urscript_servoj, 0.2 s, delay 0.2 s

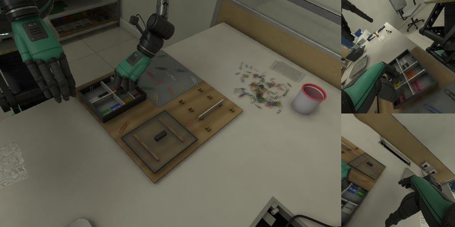R joints 115 28 -85 125 -112 97 -86, 431 9 207, 0 0 -100, 100 0 0, 96, tips 15 -12 123, 21 106 124, 4 106 125, -13 107 122, -28 104 102. L joints -30 112 24 120 133 -46 -70, 406 212 55, -2 1 -100, -3 100 1, 17, tips 15 -31 124, 23 -63 125, 6 -63 125, -10 -40 66, -21 -39 60. Torso joints 162. Camera 892 -104 609, -43 49 -75, 64 76 13
servoj([2.0069, 0.4951, -1.4774, 2.1841, -1.9597, 1.6910, -1.4943]) # right
rq_move(0) # right
set_thumb([0.015, -0.012, 0.123]) # right
set_index([0.021, 0.106, 0.124]) # right
set_middle([0.004, 0.106, 0.125]) # right
set_ring([-0.013, 0.107, 0.122]) # right
set_little([-0.028, 0.104, 0.102]) # right
servoj([-0.5194, 1.9488, 0.4263, 2.0863, 2.3246, -0.7952, -1.2223]) # left
rq_move(211) # left
set_thumb([0.015, -0.031, 0.124]) # left
set_index([0.023, -0.063, 0.125]) # left
set_middle([0.006, -0.063, 0.125]) # left
set_ring([-0.010, -0.040, 0.066]) # left
set_little([-0.021, -0.039, 0.060]) # left
set_torso([0.162])

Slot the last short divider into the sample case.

servoj([2.0076, 0.4951, -1.4766, 2.1833, -1.9590, 1.6913, -1.4952]) # right
servoj([-0.2069, 1.8549, 0.3069, 2.0340, 2.2696, -0.8851, -0.9272]) # left
rq_move(210) # left
set_index([0.023, -0.062, 0.125]) # left
set_ring([-0.010, -0.040, 0.067]) # left
